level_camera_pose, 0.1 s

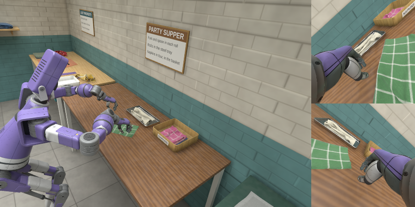R -163 830 1127, 12 99 7, 80 -13 59, 20, tips 15 29 124, 21 64 125, 4 64 125, -12 64 122. L -310 829 1418, 7 100 5, -91 8 -41, 20, tips 15 -29 125, 21 -64 126, 4 -64 125, -13 -65 121. Base. Camera 937, 3 46 89, 100 -7 0
R459708532512599507580487559020t500500500i500500500m500500500r500500500 L422707604507600505409508459020t500500500i500500500m500500500r500500500 B500500500

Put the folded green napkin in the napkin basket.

Rr500499500 L422707604507600505409509459021 B502528470
